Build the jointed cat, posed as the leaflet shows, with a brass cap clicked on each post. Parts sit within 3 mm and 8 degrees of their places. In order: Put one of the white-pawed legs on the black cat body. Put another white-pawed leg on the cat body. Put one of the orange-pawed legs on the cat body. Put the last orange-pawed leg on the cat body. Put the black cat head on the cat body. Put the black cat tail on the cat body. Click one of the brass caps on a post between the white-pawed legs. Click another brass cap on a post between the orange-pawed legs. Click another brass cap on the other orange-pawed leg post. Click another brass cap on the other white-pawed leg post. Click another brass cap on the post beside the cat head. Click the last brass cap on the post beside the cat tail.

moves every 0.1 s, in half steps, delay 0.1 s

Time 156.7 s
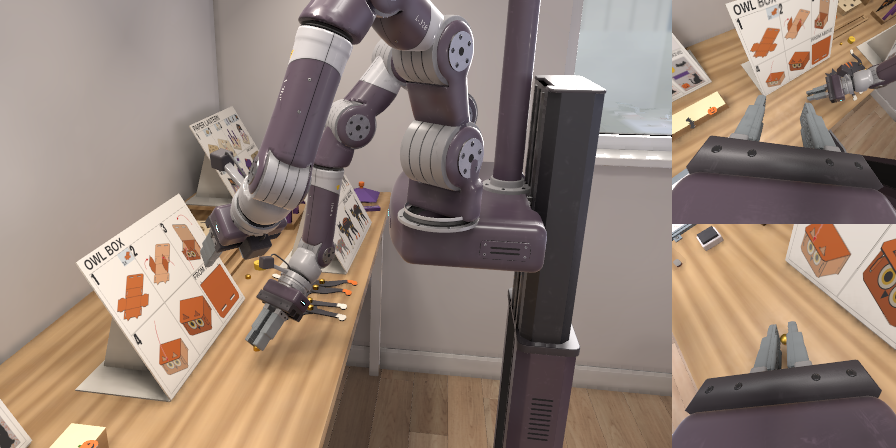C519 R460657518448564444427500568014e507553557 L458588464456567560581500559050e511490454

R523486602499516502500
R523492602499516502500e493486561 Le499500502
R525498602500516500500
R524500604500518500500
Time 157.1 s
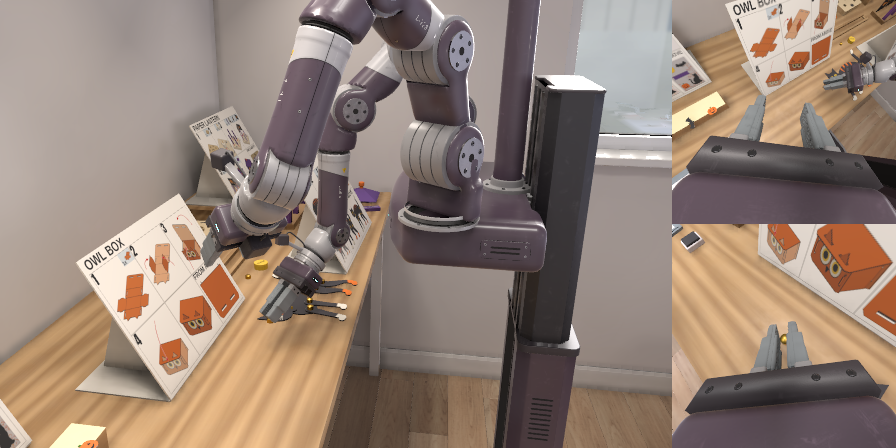C519 R465654539442564450435500576014e508548569 L458588464456567560581500559050e511491454

R526504605502518501500
R524508604502518501500
R526516600500516500500
R523522591500514500500
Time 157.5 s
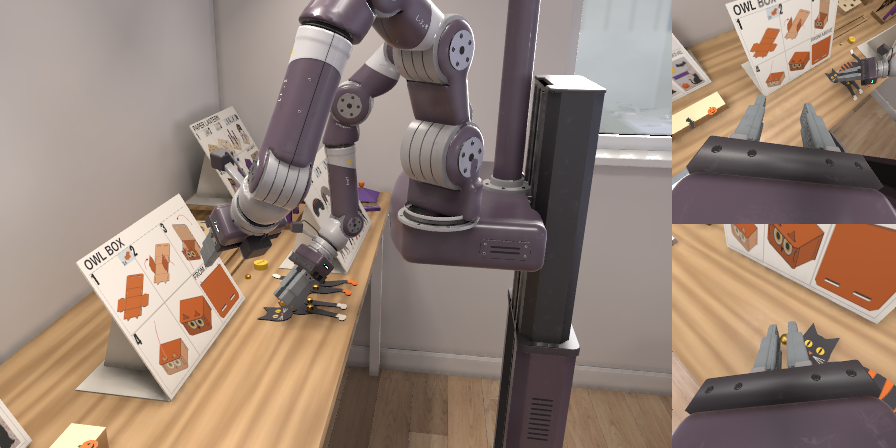C519 R470654560436564457444500583014e509548584 L458588464456567560581500559050e511491454

R516530563502510501500
R508534531502506501500
R503522510
hold
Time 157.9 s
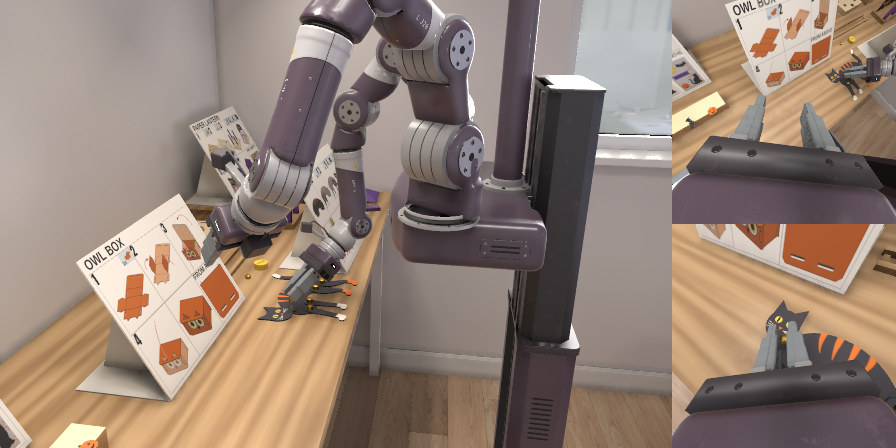C519 R473660573433564461450500587014e512554595 L458588464456567560581500559050e511491454

hold
hold
R503504499
R503510499
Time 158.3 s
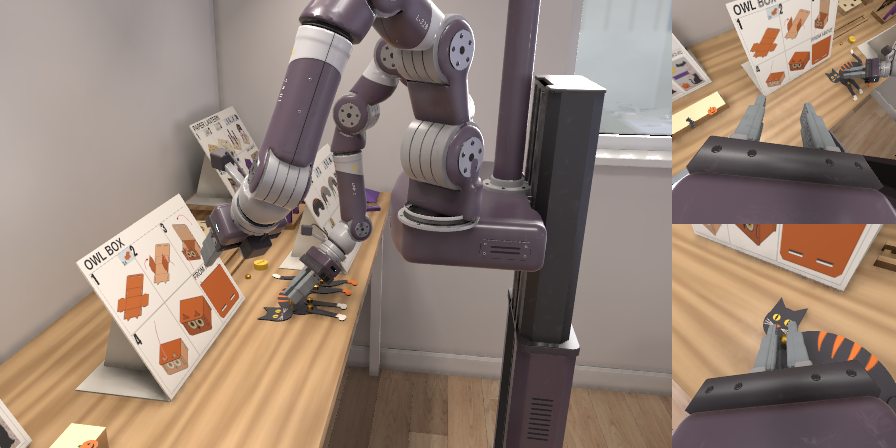C519 R473661573433564462450500587014e512555595 L458588464456567560581500559050e511491454

R503510499
R502506501
R502504501
R502504501
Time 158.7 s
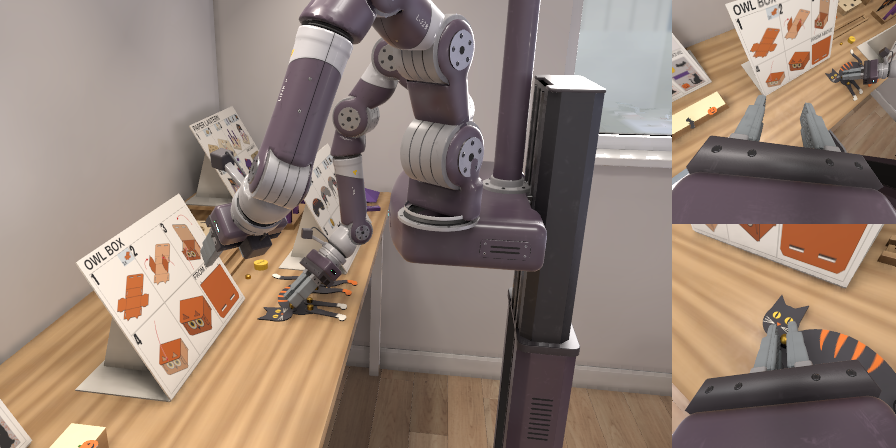C519 R473663573433564462450500587014e512557595 L458588464456567560581500559050e511491454

R502504501
R502504501
R502504501
R502504501
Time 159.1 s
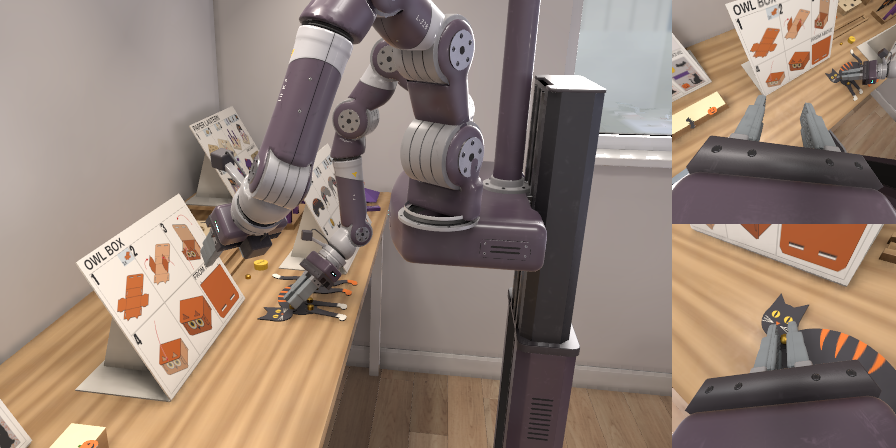C519 R473665573433564462450500587014e512558595 L458588464456567560581500559050e511491454

R502506501
R502508501501500498500
R502510501
R502512501
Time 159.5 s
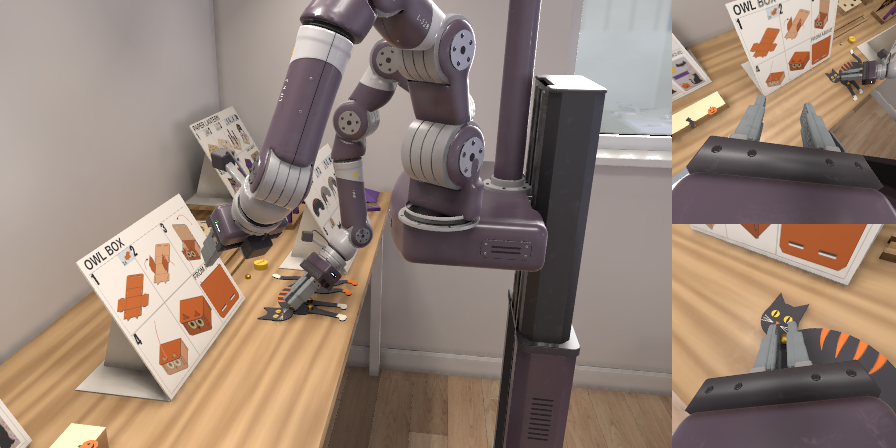C519 R473665573433563462450500587014e512559595 L458588464456567560581500559050e511491454

hold
hold
hold
hold
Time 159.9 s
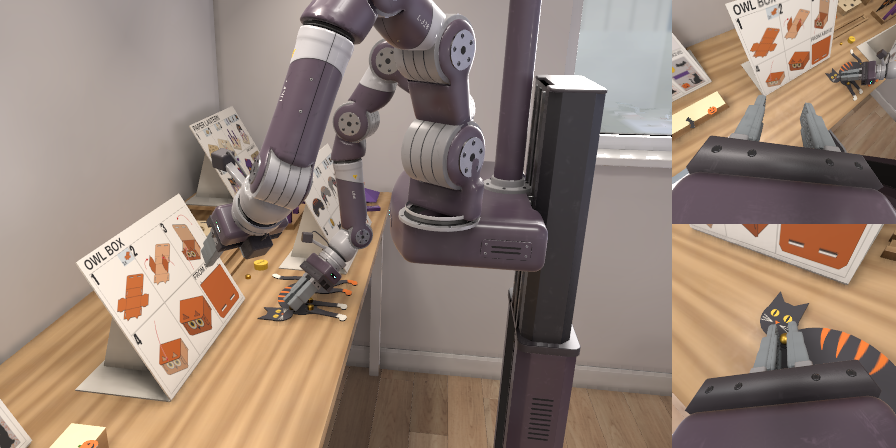C519 R473666573433563462450500587014e512560595 L458588464456567560581500559050e511491454

R502502501
R502500501501500498510
R502498501501500498508
hold
hold
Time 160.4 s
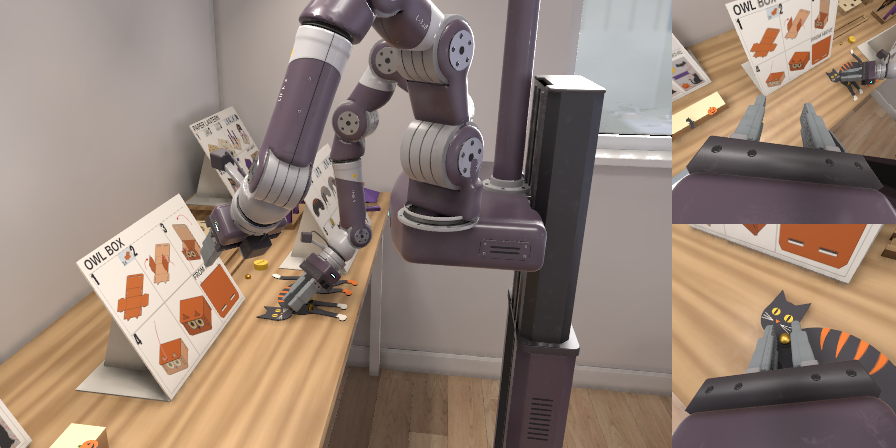C519 R473666573433564462450500587022e511559595 L458588464456567560581500559050e511491454

R502494501
R502476501
R500458506500504500500
R484452533500514500500
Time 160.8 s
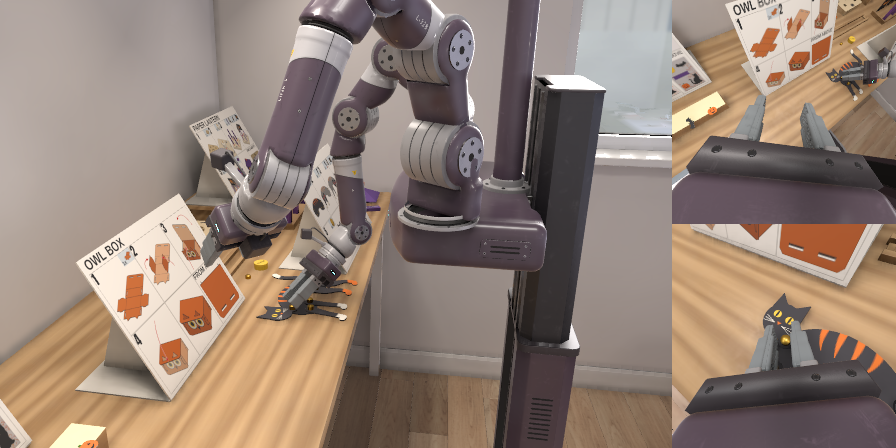C519 R473662573433565463451500587022e512557595 L458588464456567560581500559050e511491454

R466456560501526498511
R456470576501532498500
R454484581501536496500
R454492588499538496500
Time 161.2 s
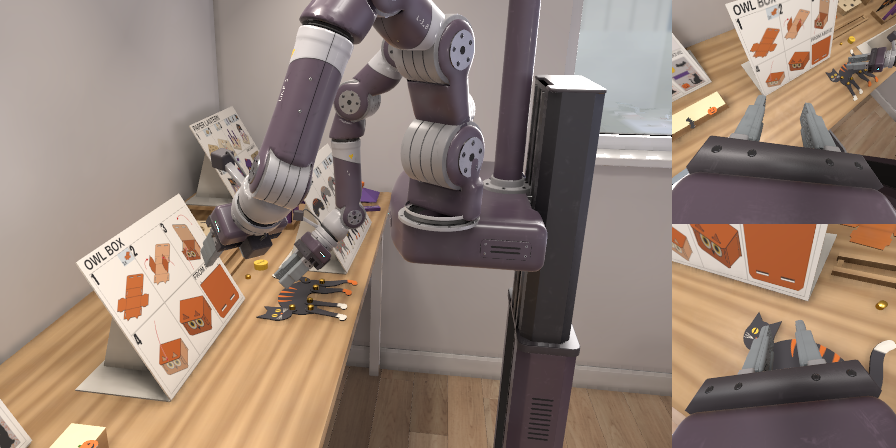C519 R466655585429566476468500595033e512548597 L458588464456567560581500559050e511491454

R454496588499538496500
R455500586501538496500
R455502586501538496500
R457504584501538496500
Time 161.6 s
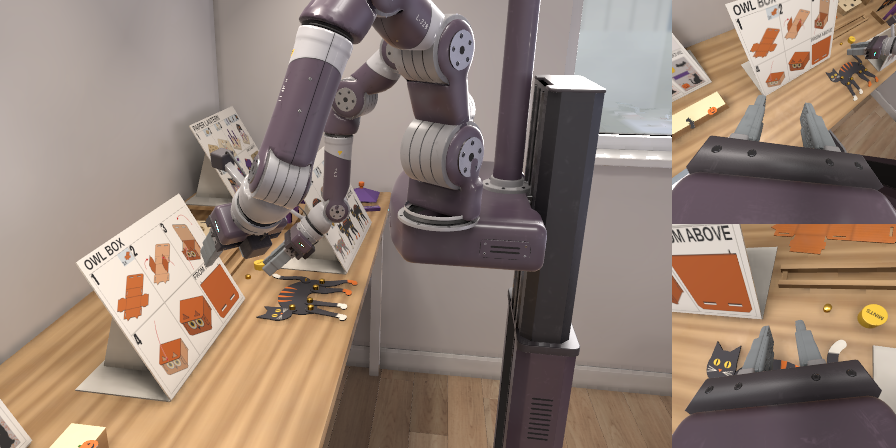C519 R456655603427568495494501600033e511547600 L458588464456567560581500559050e511491454

R458508583501536496500
R470518561501528498500
R483524536501518498500
R497516516
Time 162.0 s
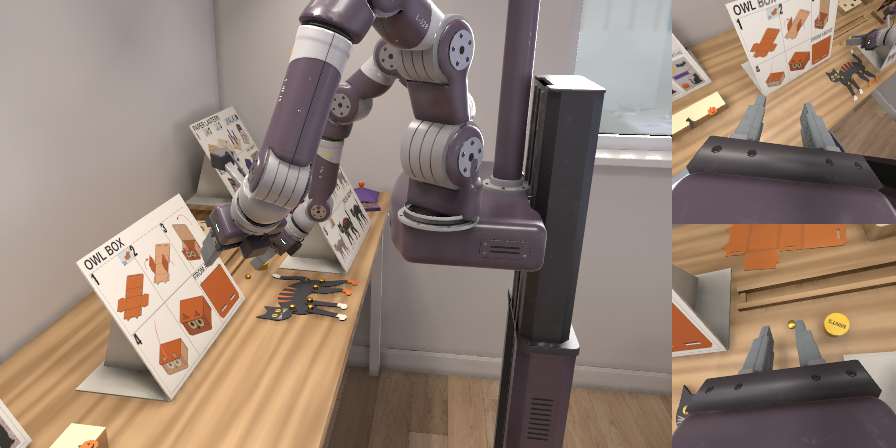C519 R448658618429569511516501599033e508550602 L458588464456567560581500559050e511491454

R501504504
hold
hold
hold
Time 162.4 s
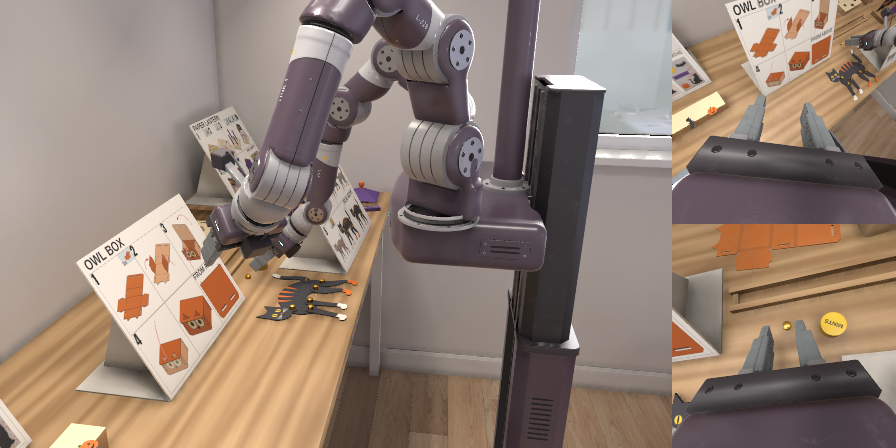C519 R448659619429570513518500598033e507552602 L458588464456567560581500559050e511490454

hold
hold
R500500500
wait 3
R485506507
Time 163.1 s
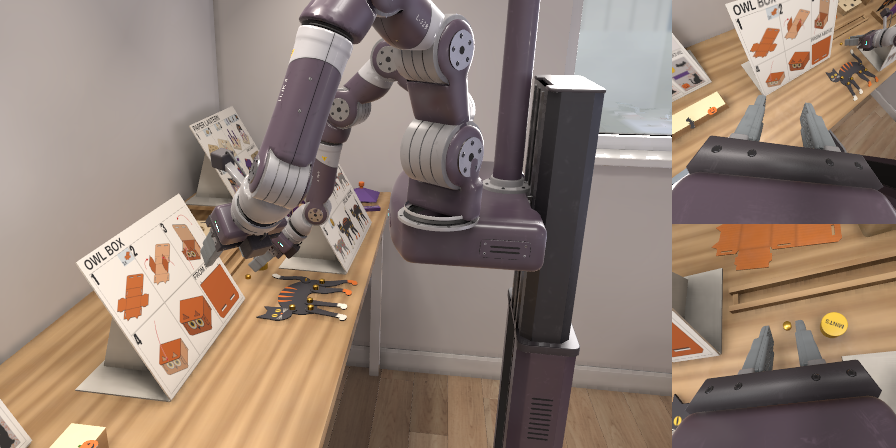C519 R448660619429570513518500598033e507553602 L458588464456567560581500559050e511491454

R468516512
R467520509500502500500
R476518508
R488514504
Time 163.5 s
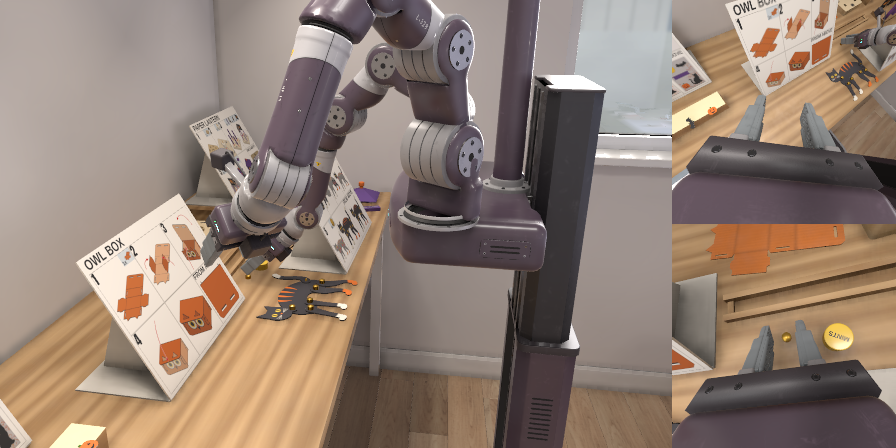C519 R441664621430570513519500598033e504558602 L457588464456567560581500559050e511491454

R497512501
R503508499
R502506501
R502504501
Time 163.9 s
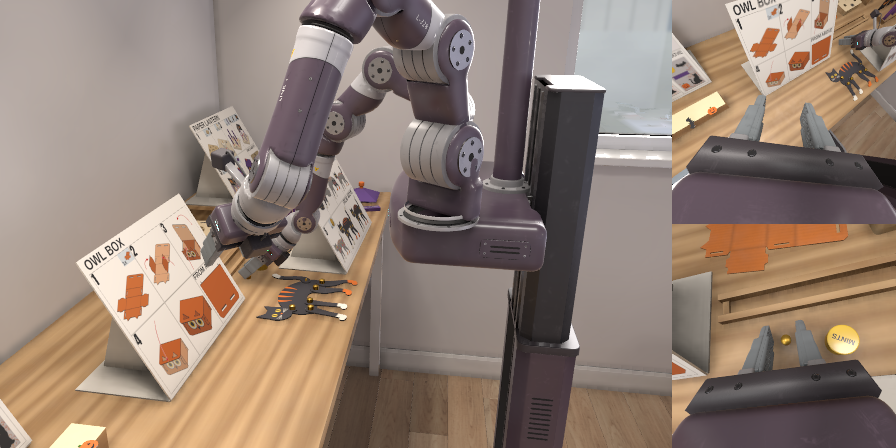C519 R441666621429570513519500598033e504560602 L458588464456567560581500559050e511490454

R502504501
hold
hold
R504498499500500500467
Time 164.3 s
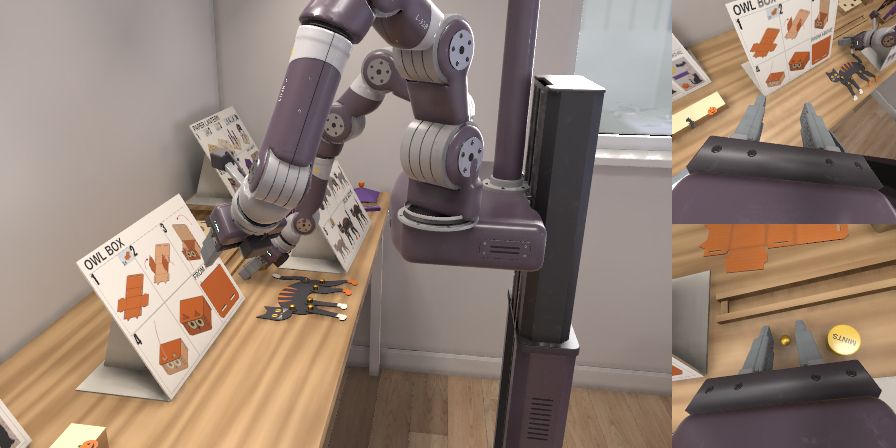C519 R440667621429570513519500598033e504561602 L458588464456567560581500559050e511491454

hold
R502498501
hold
hold
hold
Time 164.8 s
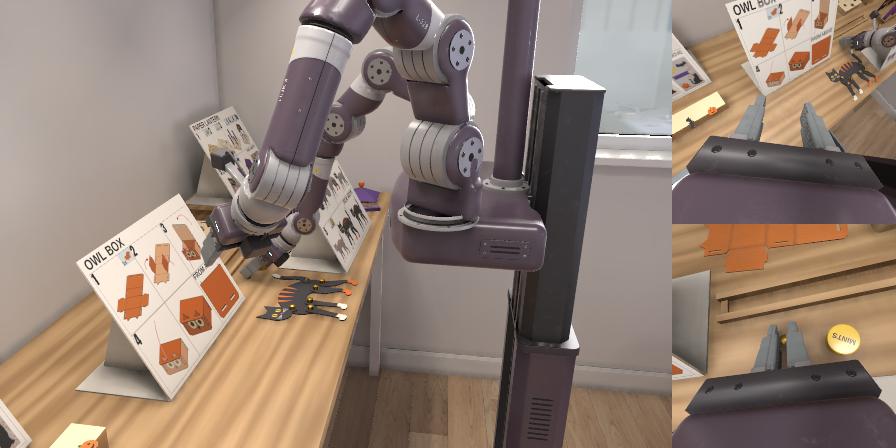C519 R441667621430570513519500598014e504561602 L458588464456567560581500559050e511491454

R504478499
R511460498
R541454493
R572460488
R592468486
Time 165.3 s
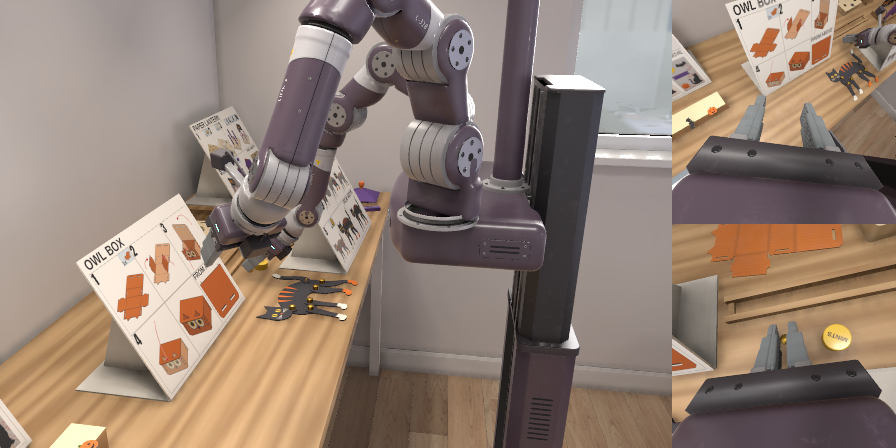C519 R444661620430570514519500598014e506554602 L458588464456567560581500559050e511491454

R597478484
R600484482
R600488483e534482517 Le502500501
R591502484e528498523
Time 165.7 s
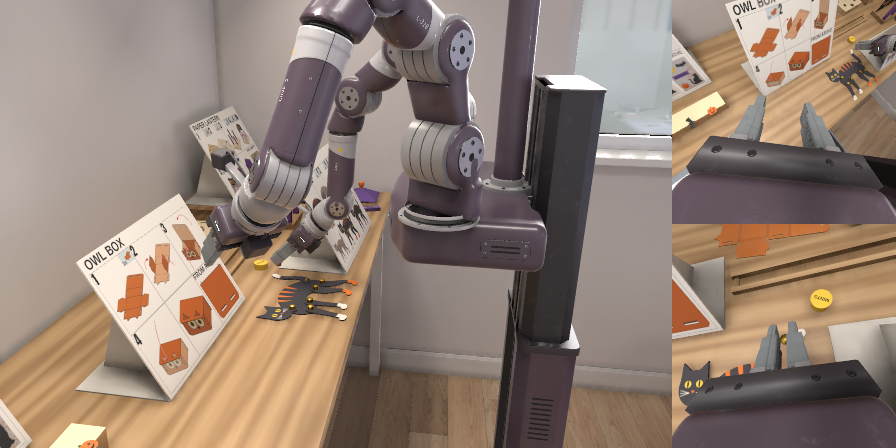C519 R464655617430570513519500598014e514546603 L458588464456567560581500559050e511491454

R579518488e525518524
R550532492e512534519
R518536498e504538508 Le503504503
R504524501
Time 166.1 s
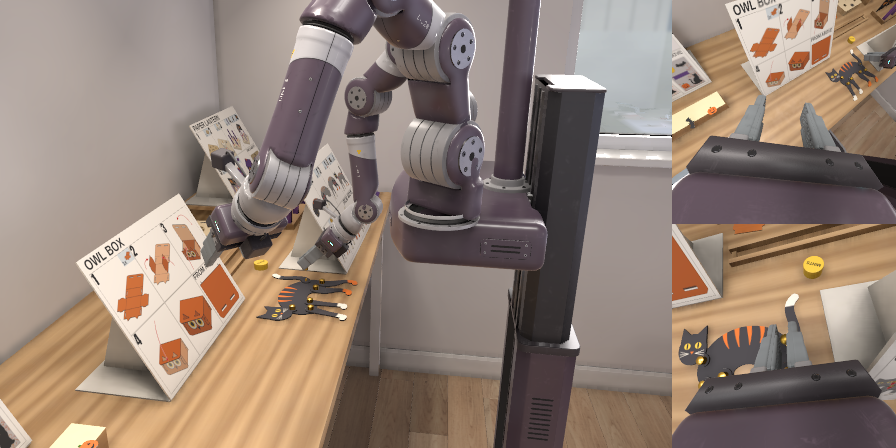C519 R479658614429569513519501598014e519548607 L458588464456567560581500559050e511491454

hold
hold
R503498499
hold
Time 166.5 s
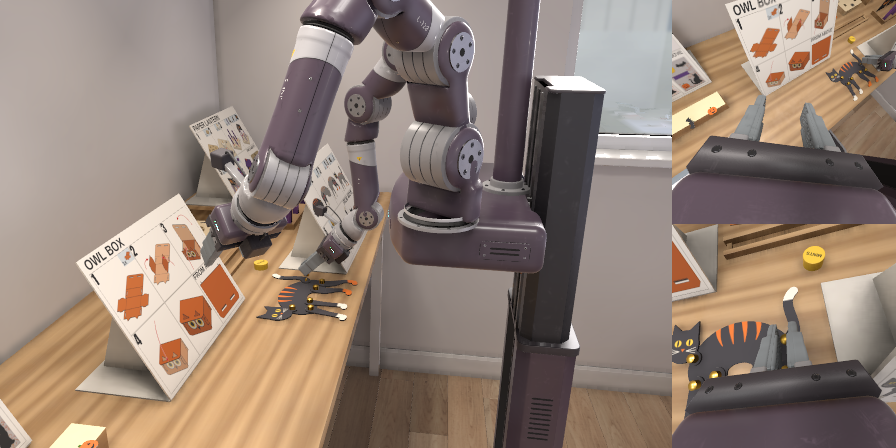C519 R480661614429570513519500598014e519552608 L458588464456567560581500559050e511491455

hold
R499504497
R499508497
R499508497
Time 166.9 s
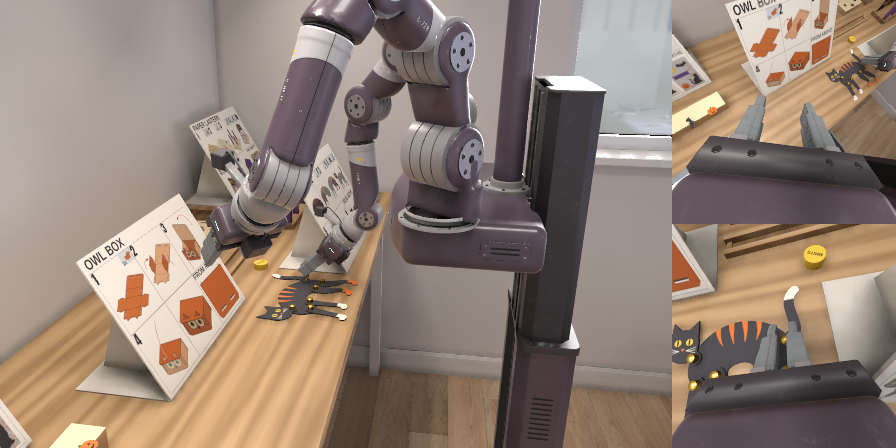C519 R479662613429570513519500598014e519552607 L458588464456567560581500559050e511491455

R500506500
R502504501502500501500
R502504501
R502504501
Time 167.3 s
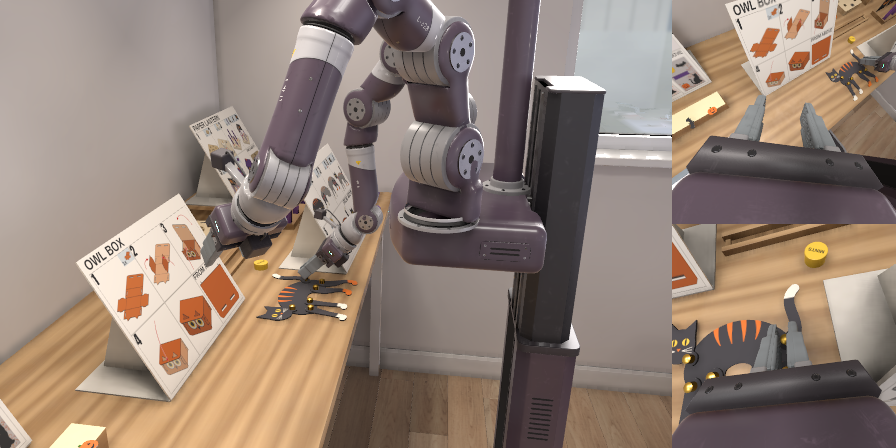C519 R479663613429569514519500598014e518554607 L458588464456567560581500559050e511491455

R502504501
R502504501
R502504501
R502504501
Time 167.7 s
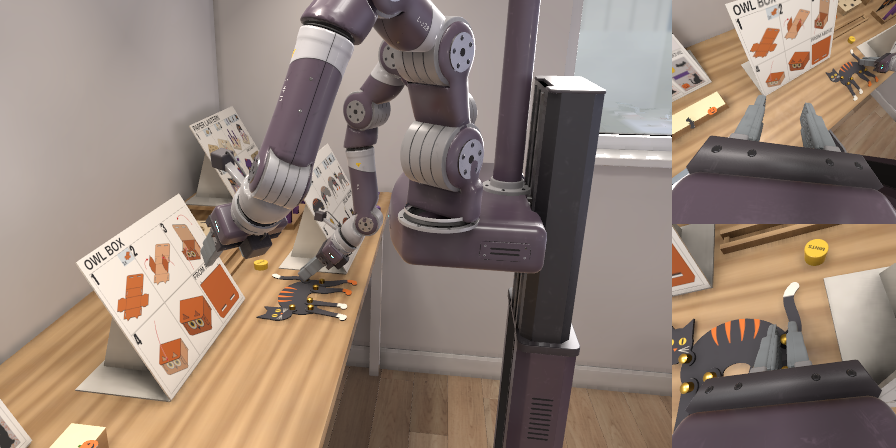C519 R479664613429569514519500598014e518555607 L458588464456567560581500559050e511491455

R502506501
R502510501
R502512501
hold
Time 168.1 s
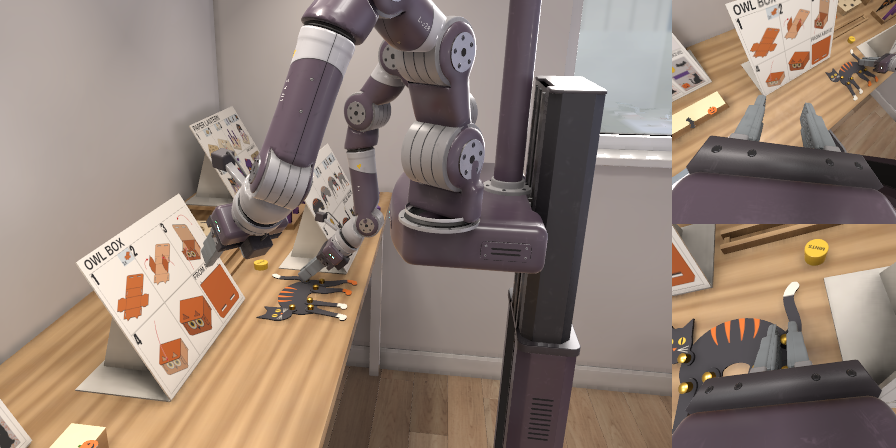C519 R479665613429569514519500598014e518556607 L458588464456567560581500559050e511491455

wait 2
R500504500
R502498501499500497510
R502498501499500497508
hold
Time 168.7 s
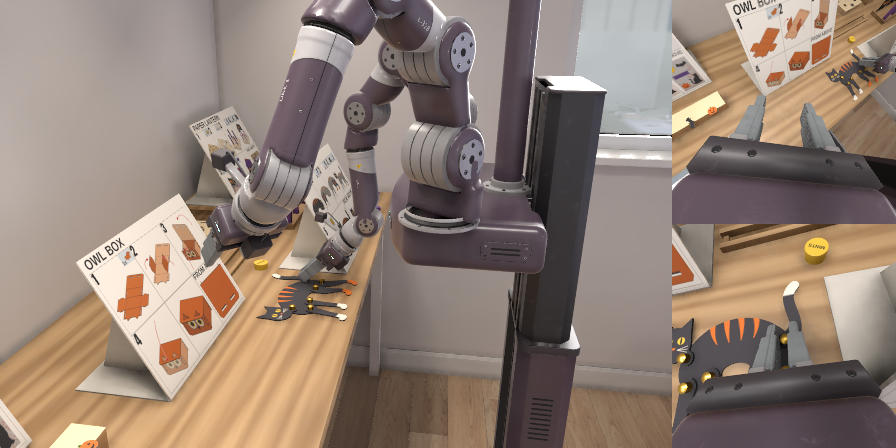C519 R479665613429569514519500598024e518556607 L458588464456567560581500559050e511491455

hold
R503494499 L504500501
R503478499 L506512519499498491500
R503456499499498502500 L506528543496496482500
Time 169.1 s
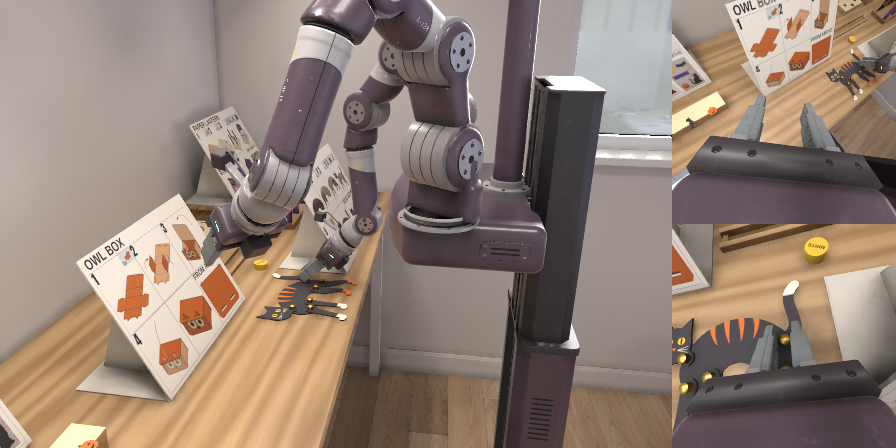C519 R479665613430570514519500598022e518555607 L458588464456567560581500559050e511491455

R505430493499492502500 L508544567492492476500
R510414484501486503528 L512554581489488471520
R515406476501478504500 L513558588487486470500
R516410472501474504500 L513560589484484473500
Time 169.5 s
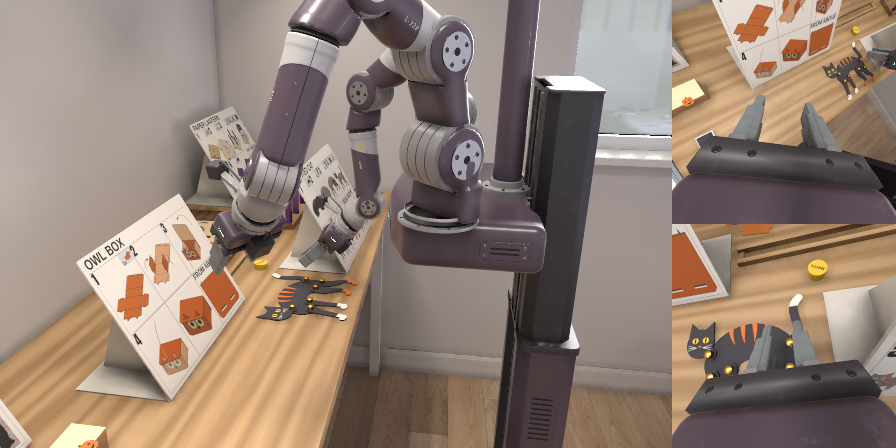C519 R481649611428569509512499599050e522538607 L459598479467578553575488565070e505492465

R513426475501478504500 L514562592483482477500
R509450482499484504500 L513560589483482481500
R503474491 L508560590482480485500
R501490496499496502500 L506560589483480490500
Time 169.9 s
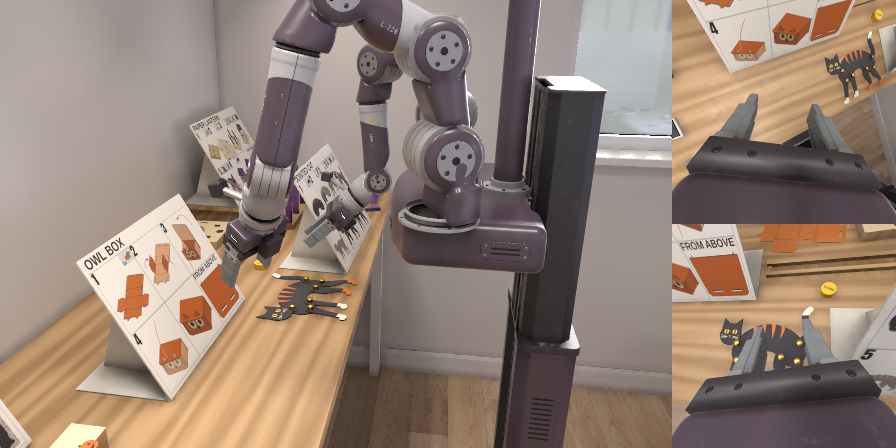C519 R483636607426567500499499600050e526528607 L460610496474587541565484574070e500495476

L508558590483478494500
L506558589484478498500
L506558589486478503500
L507554587489480507500
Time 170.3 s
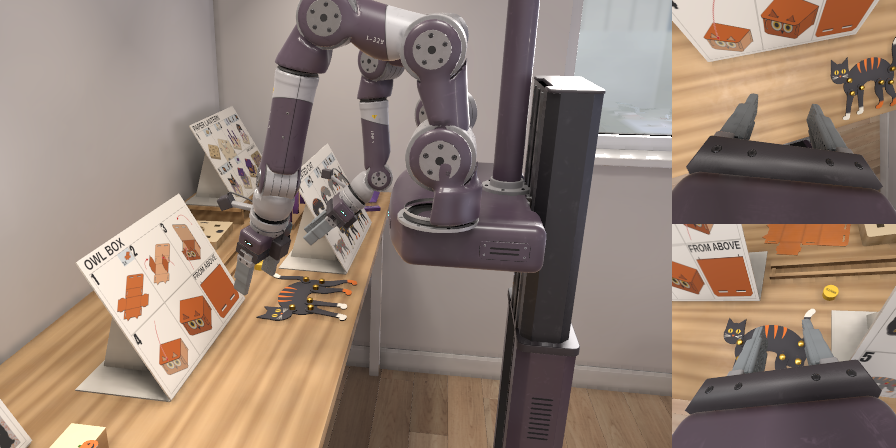C519 R483635606426567499498499600050e526527607 L461623515475593525552491585070e499504494

L507544575491482507500
L506536561495486507500
L505532553497488508500
L502536560498486512500
